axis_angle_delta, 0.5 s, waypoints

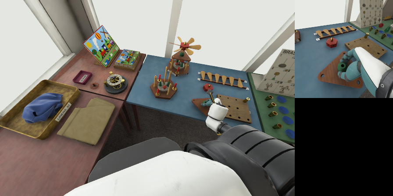R 307 -544 56, 50 5 -86, 9 -100 0, 30, tips 14 19 124, 25 62 126, 6 66 124, -9 40 58, -21 40 53. Base. Camera 56 -29 732, 52 -18 -83, -32 -95 0

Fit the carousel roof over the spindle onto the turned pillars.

position: 3.8 2.4 5.1; rotation: -0.85 -0.37 0.37 2.0; gripper: 1.5; thumb: 0.4 2.3 -0.5; index: -0.3 -1.6 -0.6; middle: 0.0 -0.5 -0.2; ring: -0.1 0.2 -0.2; little: 0.0 0.0 -0.1
base: 0.0 0.0 0.0
